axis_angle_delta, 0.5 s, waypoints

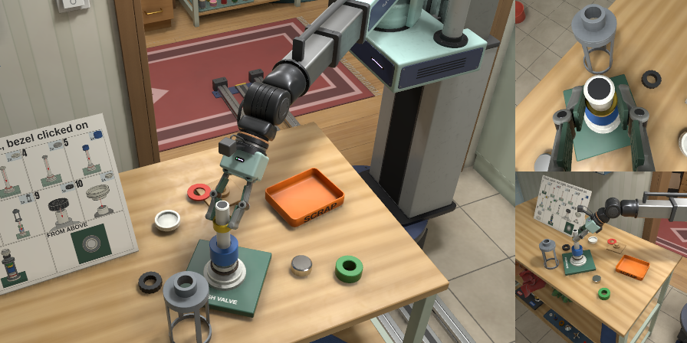R 745 538 180, 58 46 -67, 61 -79 0, 35. Camera 1029 1316 1021, -31 -68 -66, -91 41 1

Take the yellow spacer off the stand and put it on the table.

position: -1.7 0.2 8.4; rotation: 0.56 -0.32 0.76 0.7; gripper: 2.7
